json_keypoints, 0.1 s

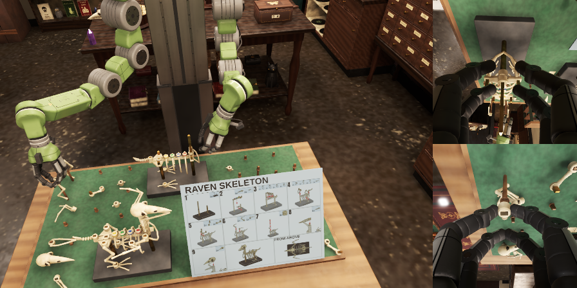R 514 -493 141, 27 -2 -96, 0 100 -2, 10, tips 18 -14 146, 18 13 146, -18 5 145, -18 -5 145. L 477 52 192, 0 -46 -89, 100 1 -1, 24, tips 18 20 147, 18 -20 146, -18 -19 146, -18 19 146. Base. Camera 1310 14 979, -73 7 -69, 13 99 -4
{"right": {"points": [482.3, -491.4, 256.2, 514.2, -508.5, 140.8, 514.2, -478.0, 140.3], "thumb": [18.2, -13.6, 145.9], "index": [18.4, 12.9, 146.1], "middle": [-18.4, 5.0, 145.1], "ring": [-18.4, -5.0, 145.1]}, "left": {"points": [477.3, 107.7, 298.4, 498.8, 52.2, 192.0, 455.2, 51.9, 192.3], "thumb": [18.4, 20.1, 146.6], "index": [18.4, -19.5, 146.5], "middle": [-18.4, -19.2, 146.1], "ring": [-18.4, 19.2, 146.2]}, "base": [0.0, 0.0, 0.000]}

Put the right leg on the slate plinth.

{"right": {"points": [483.2, -489.4, 272.1, 515.1, -501.4, 156.6, 515.1, -481.4, 156.3], "thumb": [18.2, 5.6, 136.5], "index": [18.4, -15.8, 130.7], "middle": [-18.4, -19.7, 129.7], "ring": [-18.4, 19.7, 129.7]}, "left": {"points": [477.1, 107.6, 298.5, 498.7, 52.1, 192.1, 455.0, 51.7, 192.4], "index": [18.4, -19.7, 146.1], "middle": [-18.4, -19.6, 146.2], "ring": [-18.4, 19.6, 146.3]}}
